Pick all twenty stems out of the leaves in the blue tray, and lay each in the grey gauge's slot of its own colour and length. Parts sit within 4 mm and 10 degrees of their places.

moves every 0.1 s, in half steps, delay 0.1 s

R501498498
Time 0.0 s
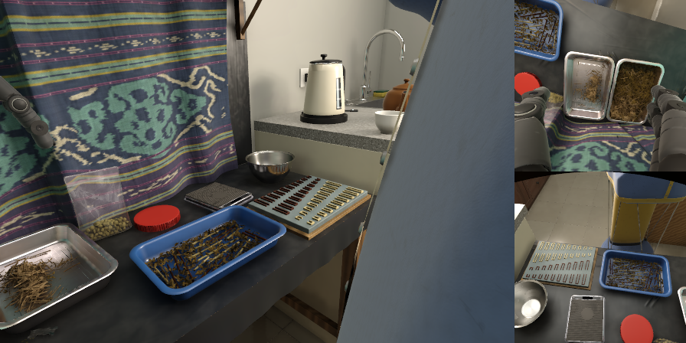C520 R401526346500600500442500419152t500408677i515590678m485590678e488415410

hold
hold
R500498496
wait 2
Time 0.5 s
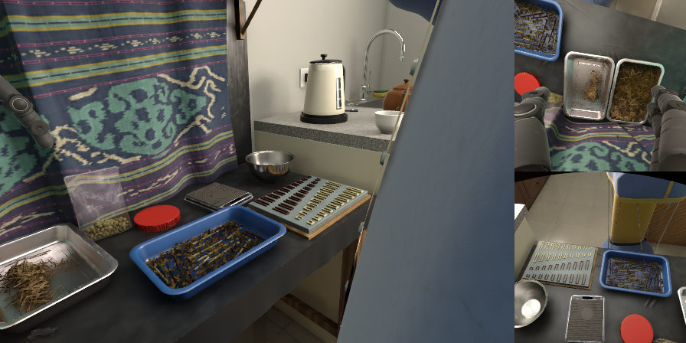C520 R401526346500600499442499419152t500408677i515590678m485590678e488415410

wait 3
Rt500501500i500499500m500499500
R502494496t500505500i500495500m500495500e500492491
R502490496e503482486
Rt500504500i500496500m500496500
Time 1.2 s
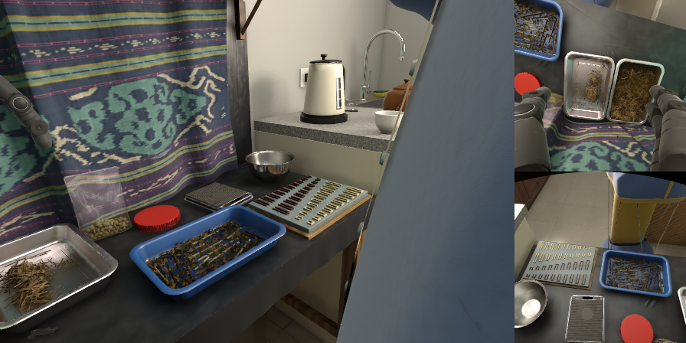C520 R401525346500600500442500419152t500412677i515587679m485587679e488414410

R501496498t500504500i500496500m500496500
Ri500496500m500496500
Rt500503500i500496500m500496500
Rt500503499i500496499m500496499
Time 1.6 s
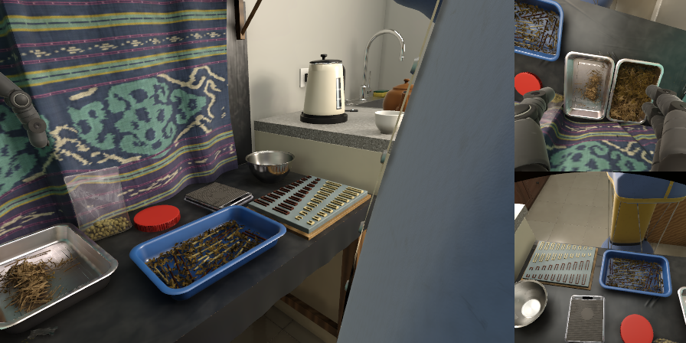C520 R401525346500600500442499419143t500416677i515582679m485582679e489412409

Ri500497499m500497499
R501496494t500503500i500496500m500496500
R501496494t500503500i500495500m500495500
Rt500504500i500495500m500495500
Rt500504500i500495500m500495500
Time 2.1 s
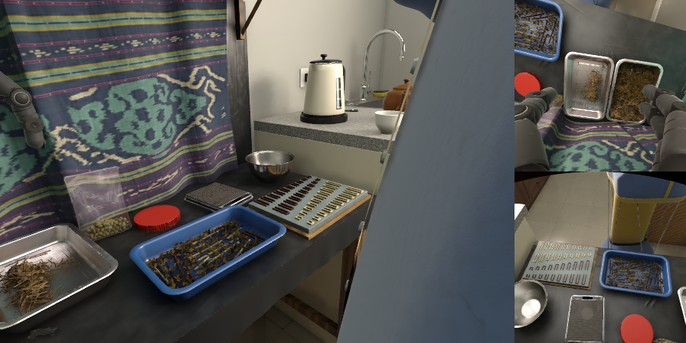C520 R401525346500600500442499419133t500420677i515576678m485576678e489412409

Rt500503500i500495500m500495500
Rt500503500i500495500m500495500
Rt500503500i500495500m500495500
Rt500504500i500495500m500495500
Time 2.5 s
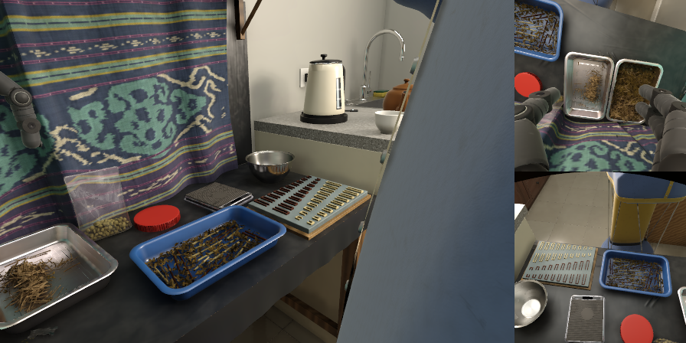C520 R401525346500600500442499419123t500425677i515570678m485570678e489412409

Rt500504500i500495500m500495500 B499500497
Rt500504500i500495500m500495500 B497499487
R502496496t500504500i500495500m500495500 B494497471
Rt500504500i500495500m500495500 B491495456
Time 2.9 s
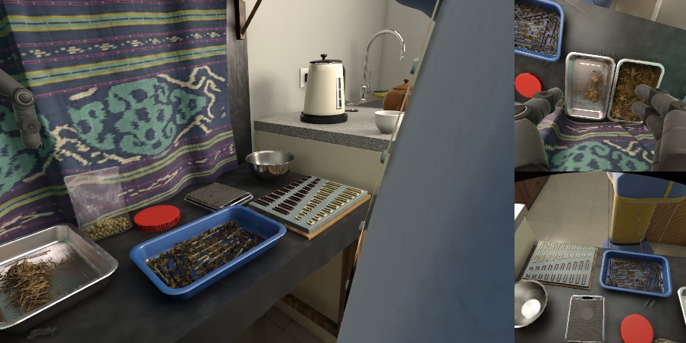C520 R402525348500600500441500419112t500430677i515564678m485564678e491412410

Rt500504500i500495500m500495500 B488494443
Rt500505500i500495500m500495500 B486493434
Rt500505500i500495500m500495500 B485493429
Rt500505500i500495500m500495500 B485493428
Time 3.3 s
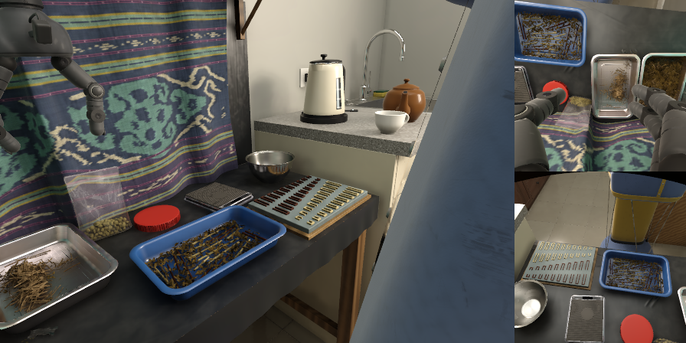C520 R420524371500600500429500430101t500435677i515558678m485558678e517412418

Rt500504500i500495500m500495500 B486493431
R499500496502500498500t500504500i500495500m500495500 B488493439
Rt500504500i500495500m500495500 B490494451
R496498498t500504500i500495500m500495500 B492496465
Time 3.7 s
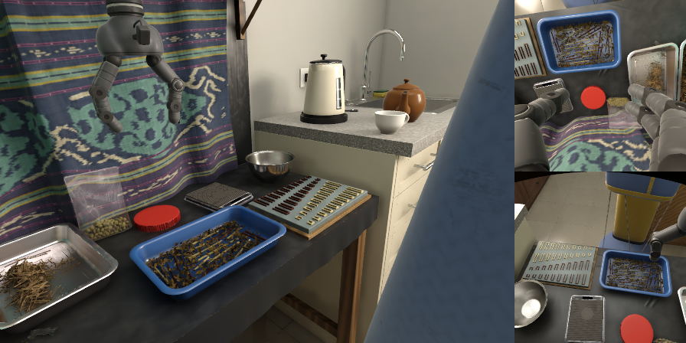C520 R447524396500600500416500445090t500440677i515552678m485552678e551412423

R496498498500500500500t500504500i500495499m500495499 B496498481
Rt500504500i500495497m500495497
Rt500505500i500494494m500494494
Rt500505500i500495492m500495492
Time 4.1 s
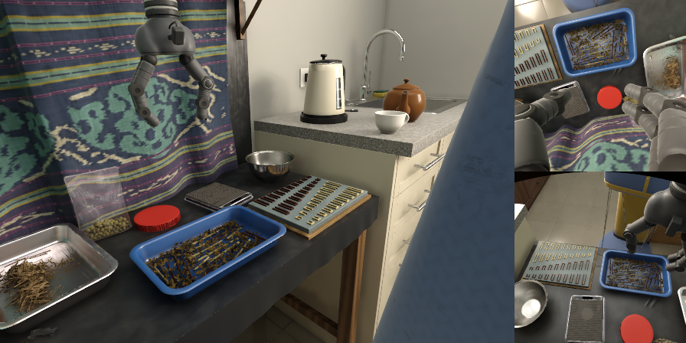C520 R457524403500600500413500451079t500445677i515546677m485546677e563412423

Rt500505500i500495492m500495492
Rt500505499i500496492m500496492
Rt500505497i500495493m500495493
Rt500505495i500495493m500495493
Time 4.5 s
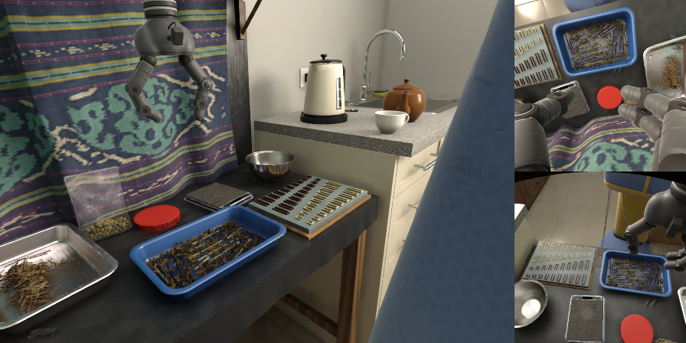C520 R457524403500600500413500451066t500450676i515539667m485539667e563412423

Rt500505493i500495496m500495496
Rt500505493i500496498m500496498
Rt500506490i500496499m500496499
Rt500505491i500494499m500494499
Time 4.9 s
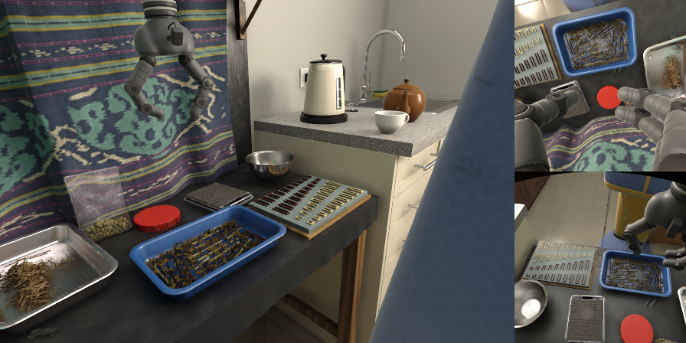C520 R457525403500600500413500451054t500457670i515533661m485533661e563412423

Rt500504493
Rt500504496i500495500m500495500
Rt500504498i500495500m500495500
Rt500504499i500495500m500495500
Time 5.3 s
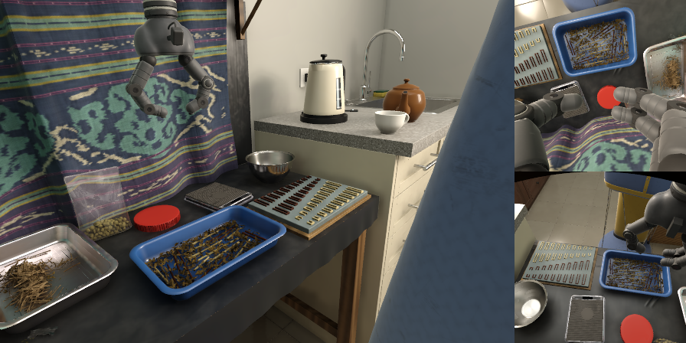C520 R457524403500600500413500451041t500464659i515527660m485527660e563412423

Rt500503500i500495500m500495500 E507500
Rt500506500i500495500m500495500 E529498
Rt500506500i500495500m500495500 E561496
Rt500506500i500495500m500495500 E593493
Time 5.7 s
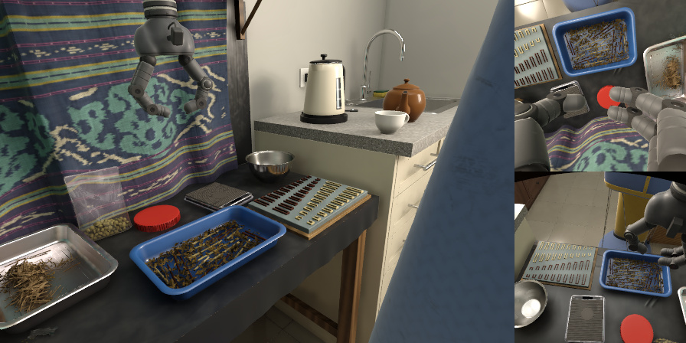C520 R457524403500600500413500451030t500469659i515521660m485521660e563412423

Rt500505500i500495500m500495500 E611492
Rt500505500i500495500m500495500 E609493
Rt500505500i500496500m500496500 E587494
Rt500505500
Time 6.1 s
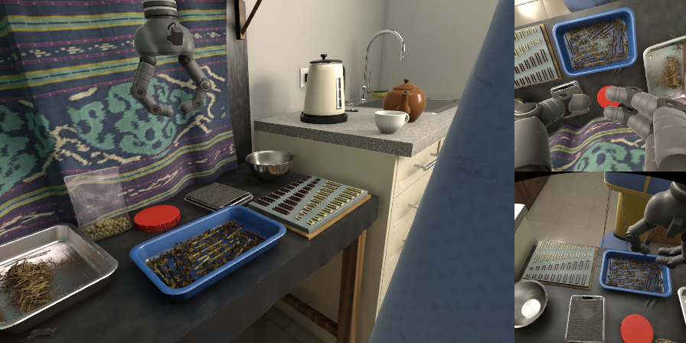C520 R457525403500600500413500451017t500476659i515515660m485515660e563412423

Rt500505500
Rt500505500
Rt500505500
Rt500501499i500499500m500499500
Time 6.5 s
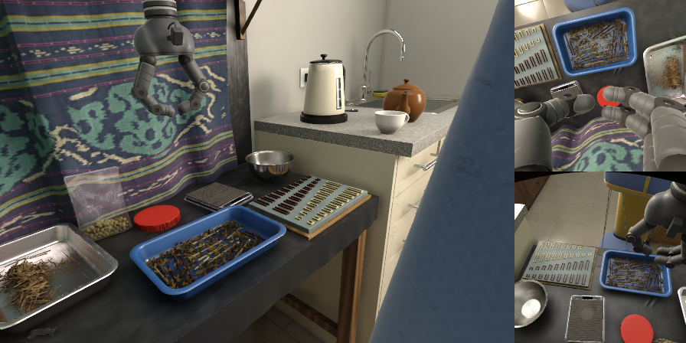C520 R457525403500600500413500451009t500482659i515513660m485513660e563412423

Rt500501499i500498500m500498500
hold
R505500494502498501500t500502499i500498499m500498499
R518504486503490502500t500502500i500501500m500501500
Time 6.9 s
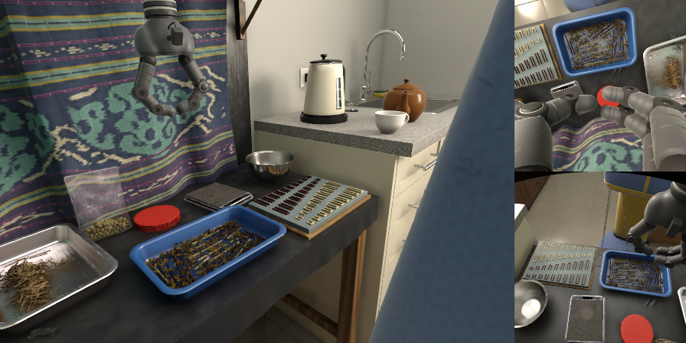C520 R457525403500600500413500451005t500484658i515511660m485511660e563412423

R535516474508482503500
R553548465511474506500t500501501
R558582462511470509500e527524531
R552610467508472509500e514542537
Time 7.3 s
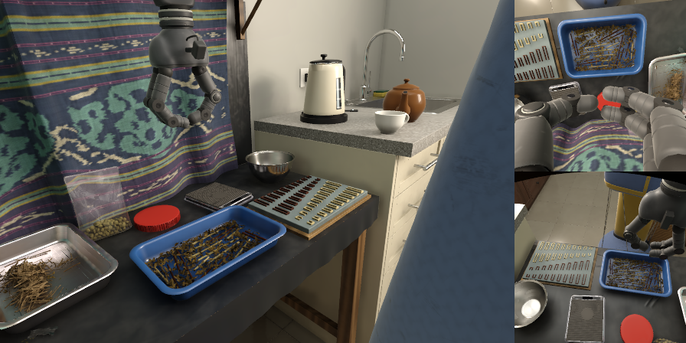C520 R466532398496600506421500438004t500486658i515512660m485512660e567412426

R542624472507478508500e494558536
R533634478506482505500e480574538
R526630480505486504500e474578536
R525624481502488504500e475578531
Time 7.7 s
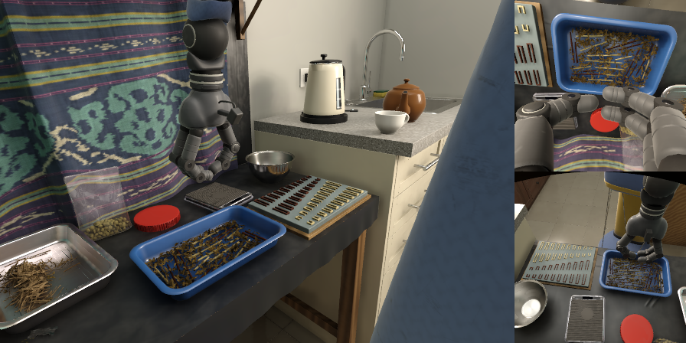C520 R474559394490599510432500427004t500486659i515512660m485512660e567422433

R522610485502488504500e478572528
R517578488502492504500e484556520
R509548492503496502500
R505520494502498501500
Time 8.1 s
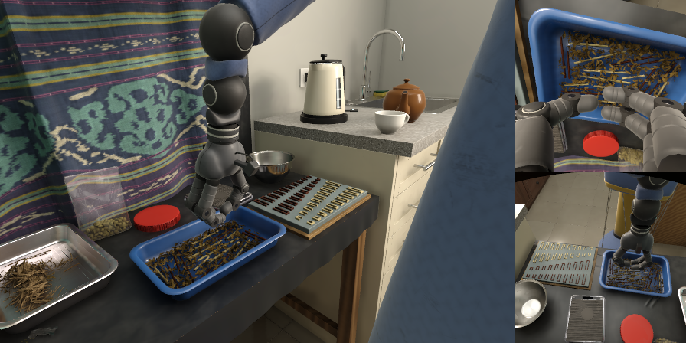C520 R478580391487599511437500422004t500486659i515512660m485512660e562436438

R501504496
hold
hold
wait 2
R498498499
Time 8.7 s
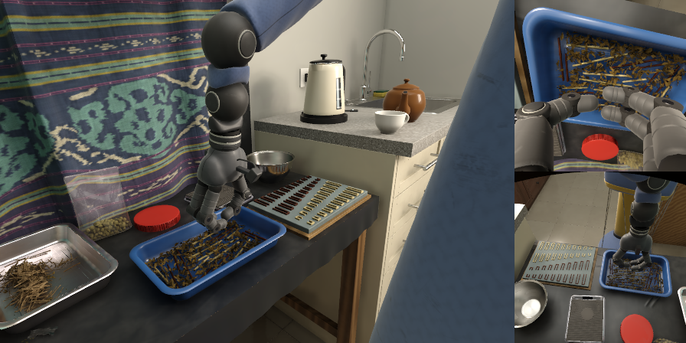C520 R478581391487598511437500422004t500486659i515512660m485512660e561438438

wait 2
R501516498
R502534497
R504554498
R501560498502502501500e481546508
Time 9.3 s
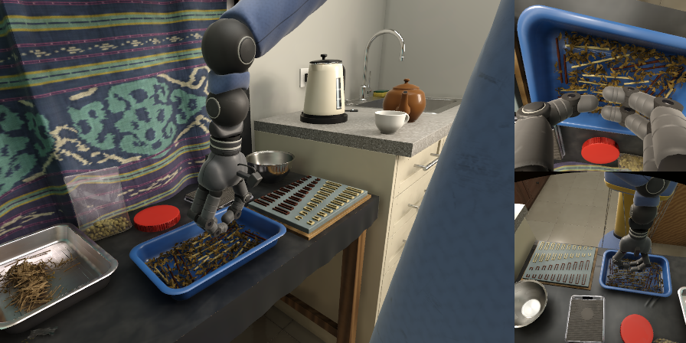C520 R478584391487599511437500422004t500486659i515512660m485512660e560441439

R502548497
R500526497
R500512497
R500506497
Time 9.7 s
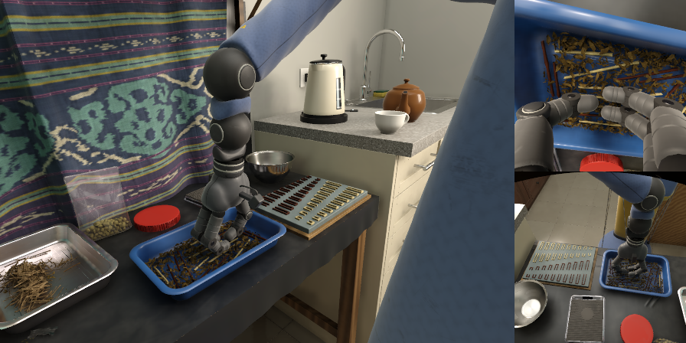C520 R479595391486598511437500423004t500486659i515512660m485512660e557448440

R498502499
R499500502
R498500506i500501502
R497500510
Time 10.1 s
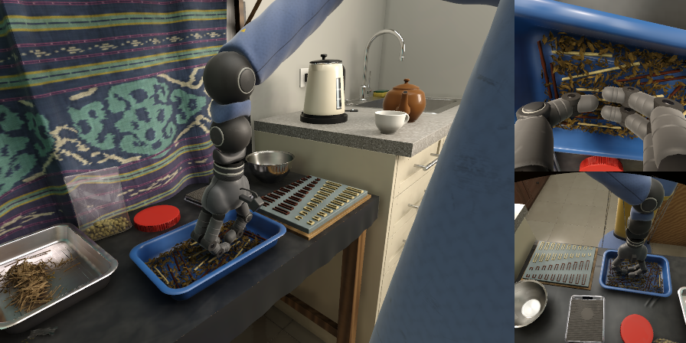C520 R479596391486598511437500423004t500486659i515512659m485512660e556449440

R496500518
R496500522
R497500520i500502502
R497500513i500502503
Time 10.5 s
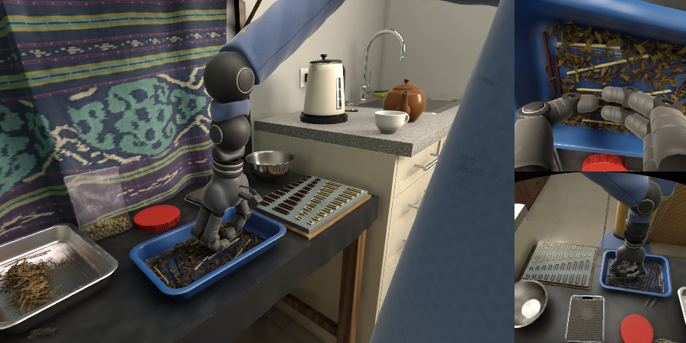C520 R478596395486598511437500423004t500486659i515511659m485512660e558450442

R504500501i500503503
R512500491e501496498
R511502489e498498499
R506498492
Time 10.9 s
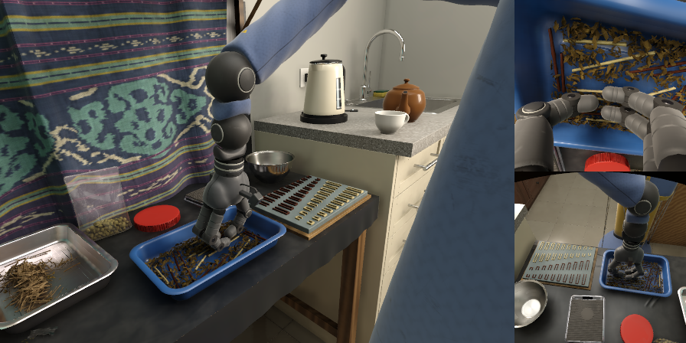C520 R479596396486598511437500423004t500486659i515512660m485512660e559449442

R504484495501498498500
R501470496501494498500
R492466484500470497500i500500499
R485472473497442495500i500499498e507478495
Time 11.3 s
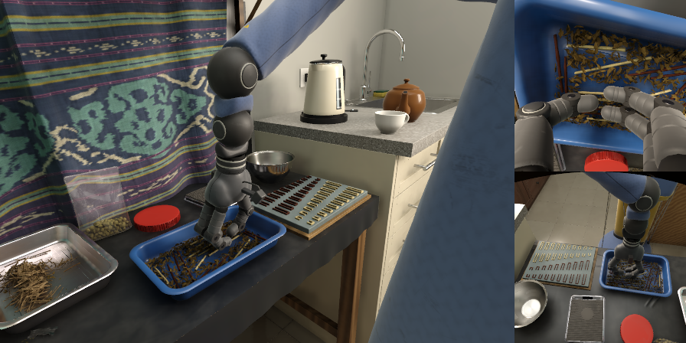C520 R480593395486598511438501421005t500486659i515514662m485512660e560447441

R479480466498422493500e496478489
R476486463498412493500e484484485
R475492460497406490500e473484479
R475492460499406492500e464478472
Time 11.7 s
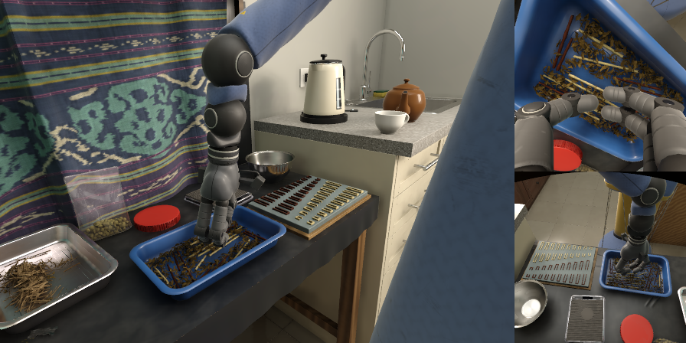C520 R476589388487599503485501401004t500486659i515513660m485512660e558442439

R477492459502406491500e453476463
R477490459503406492500e449474458
R475492460503408492500e444470448
R475492460505408494500e442468441
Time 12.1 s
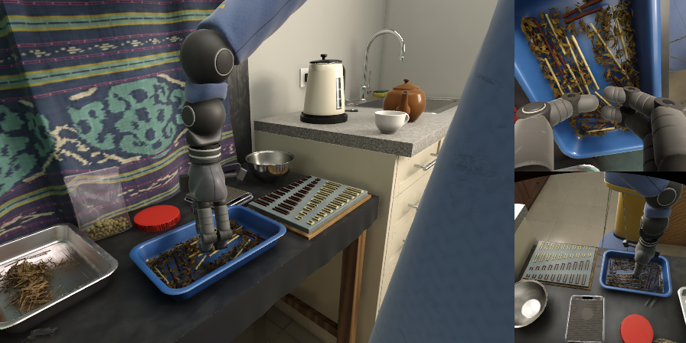C520 R471588380494600497552501414004t500486659i515513660m485512660e549436430

R478492460507414495500e445470441
R482492465505424497500e454474446
R485494473504444498500e467482461
R491496483503462500500e477488471
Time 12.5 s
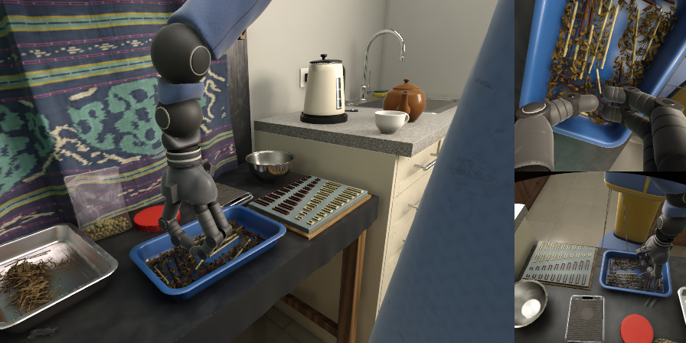C520 R467586373499600499592500461004t500486659i515513660m485512660e537429418

R496498492e489496489
R498498496500494500500
hold
hold
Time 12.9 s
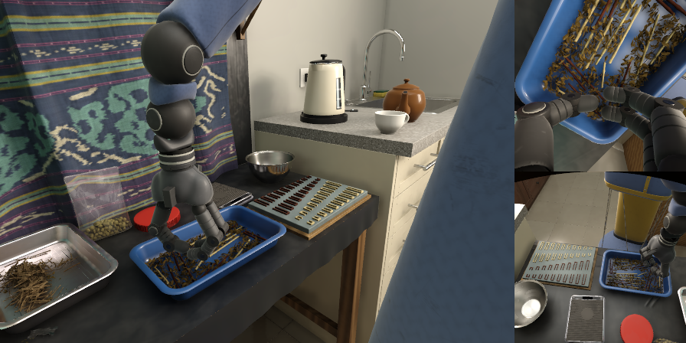C520 R465586370500600501597500478004t500486659i515513660m485512660e534427414

hold
hold
hold
hold
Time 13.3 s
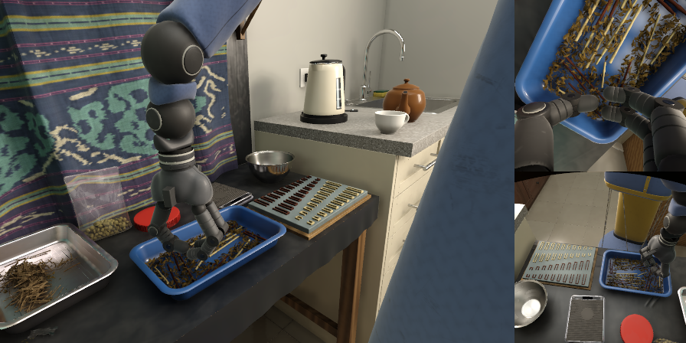C520 R465586370500600500597500478004t500486659i515513660m485512660e534427414

hold
hold
hold
hold
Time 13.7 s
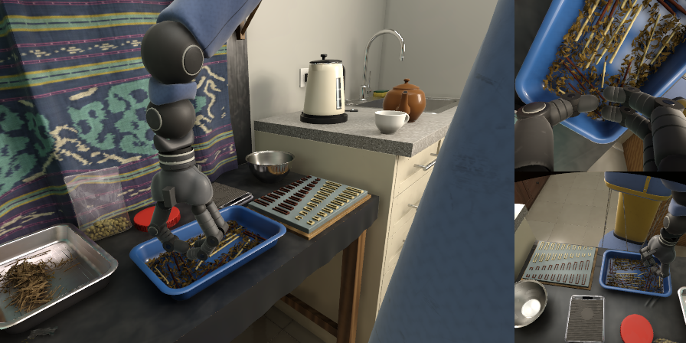C520 R465586370500600500597500478004t500486659i515513660m485512660e534427414

hold
hold
hold
hold
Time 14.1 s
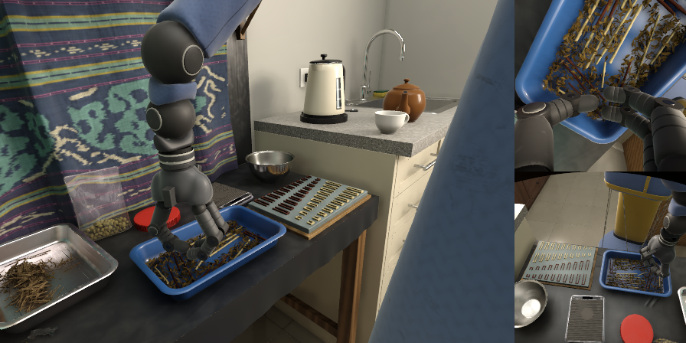C520 R465586370500600500597500478004t500486659i515513660m485512660e534427414

hold
hold
hold
hold
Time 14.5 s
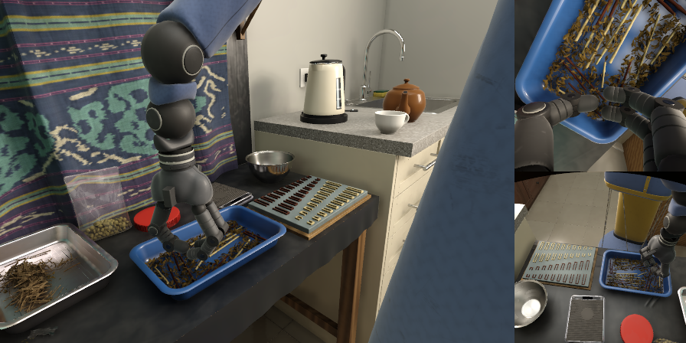C520 R465586370500600500597500478004t500486659i515513660m485512660e534427414

hold
hold
hold
hold
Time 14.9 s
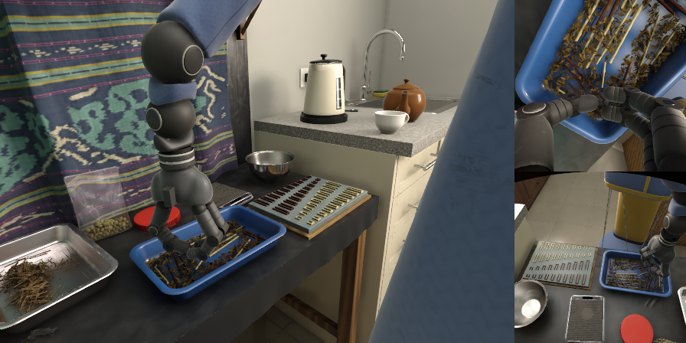C520 R465586370500600500597500478004t500486659i515513660m485512660e534427414

R507508511500504500500
R513520523500506500500
R513538528500506500500
R511548524500506500500
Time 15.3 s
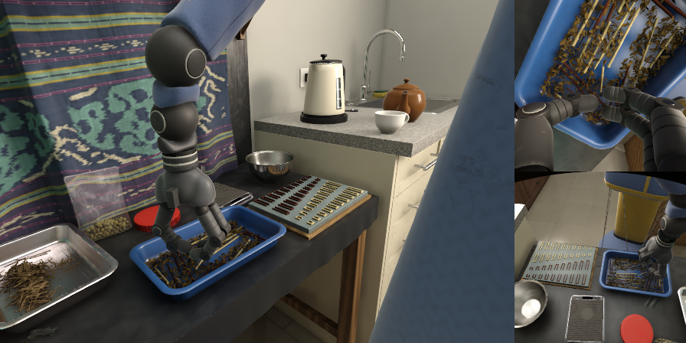C520 R467588373500600500597500475004t500486659i515513660m485512660e535428416

R507540513
R503522502
R501510498
R500504497
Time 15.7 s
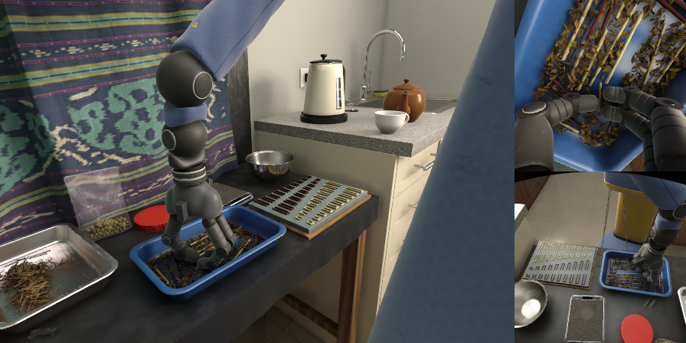C520 R468596377500600500596500473004t500486658i515513660m485512660e535435419

R498502499
Rt500504500i500496500m500496500
Rt500505500i500495500
Rm500496500
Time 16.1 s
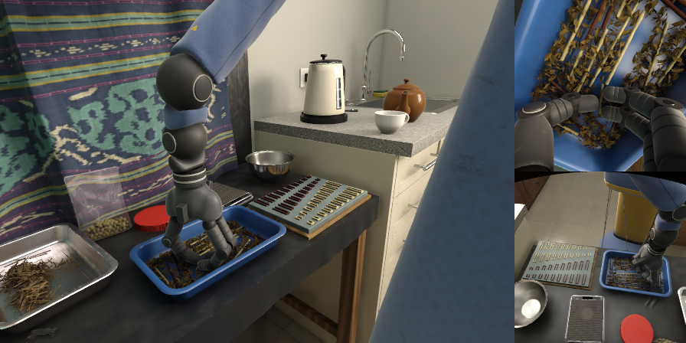C520 R468597377500600500596500473003t500487658i515512660m485512659e535435420

Rt500504500i500495500m500496500
Rt500500499i500499500m500499500
Rt500502499i500498499m500498499
R500500497t500504497i500496498m500496498
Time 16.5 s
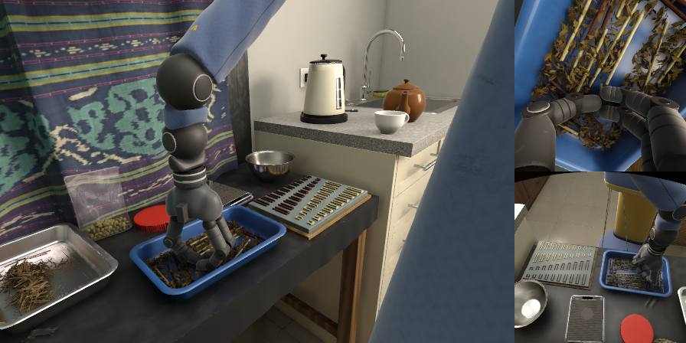C520 R468597377500600500596500473000t500490659i515509661m485509661e535435420

Ri500496498
hold
hold
hold
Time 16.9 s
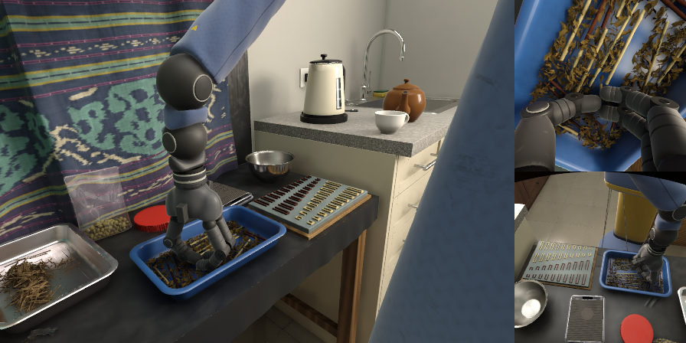C520 R468597377500600500596500473000t500490659i515509660m485509660e534435420

R500484497
R501466498t500504498i500497498m500497498e514474496
R511442506500494500500t500503498e531454496
R526430515500486500500e549442503
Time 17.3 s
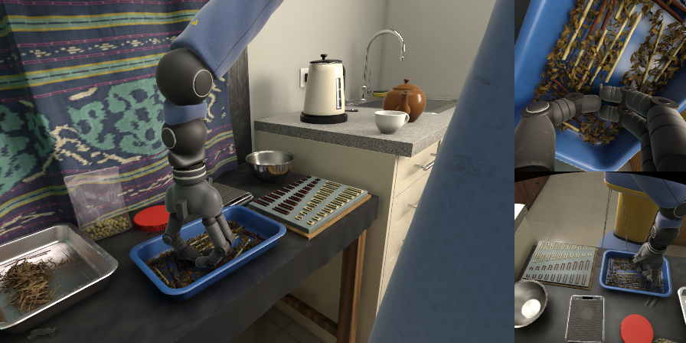C520 R468594377500600500596500473000t500490659i515509660m485509660e536433419

R560442534500470500500m500498499e569444516
R589466552500454500500i500498499e583452527
R603482560500448500500t500503499e589460532
R604484562498446499500e591464530
